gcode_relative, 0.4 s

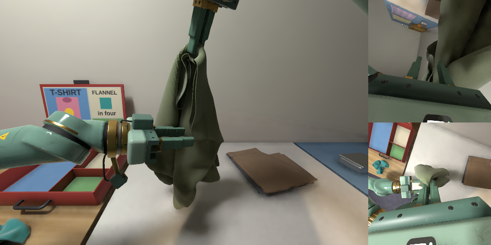R 537 -24 520, 25 21 -94, 58 -82 -3, 6. L 485 1 334, 39 -90 -21, 92 40 0, 40. Base. Head 0 24. Camera 222 0 488, 91 0 -41, 0 -100 0

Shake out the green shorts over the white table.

T1 G91 G1 X0.0 Y0.0 Z0.0 A0.0 B0.0 C0.0 S7.0
